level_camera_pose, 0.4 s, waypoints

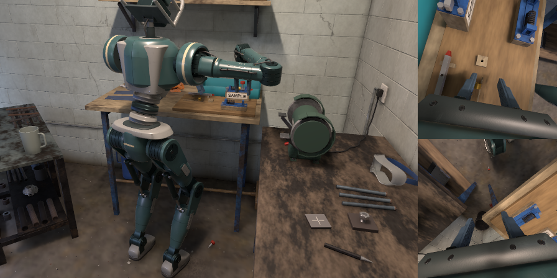R 183 429 1541, 8 99 10, -78 0 63, 60. L -29 516 1839, 44 90 -8, -18 0 -98, 47. Base. Camera 1424, 1 41 91, 100 -2 0
R546607635508599510422500563060 L493629710544590492482500402047 B500500500

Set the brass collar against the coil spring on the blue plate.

L484631716
